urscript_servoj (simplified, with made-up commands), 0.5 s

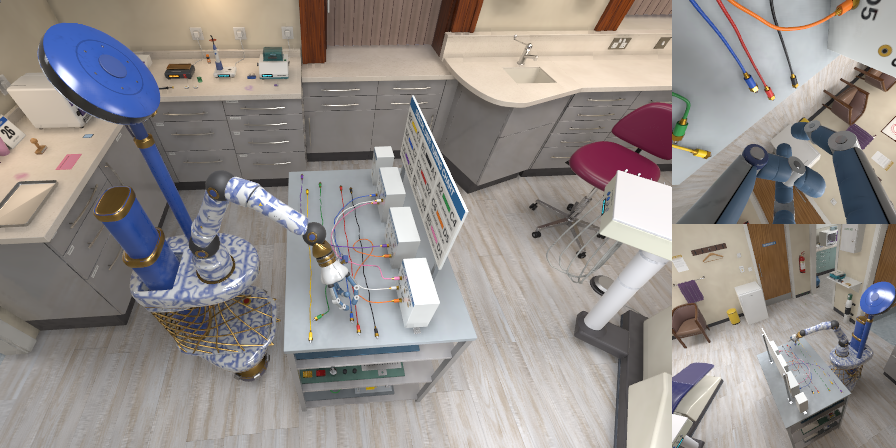R joints 1 20 -25 94 -29 33 53, 583 -304 1013, 39 -58 -71, 41 -58 70, 26, tips 0 29 102, 15 9 147, -15 8 147. Torso joints 410. Base. Camera 496 -793 1968, 6 65 -75, 100 -7 2
servoj([0.0125, 0.3405, -0.4354, 1.6390, -0.5015, 0.5804, 0.9277])
rq_move(208)
set_thumb([0.000, 0.029, 0.102])
set_index([0.015, 0.009, 0.147])
set_middle([-0.015, 0.008, 0.147])
set_torso([0.410])
set_base([0.000, 0.000, 0.0000])

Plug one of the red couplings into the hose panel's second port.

servoj([-0.0520, 0.6216, -0.5340, 1.3615, -0.4782, 0.8310, 1.2598])
rq_move(210)
set_index([0.015, 0.008, 0.147])
set_base([0.000, 0.000, -0.0001])
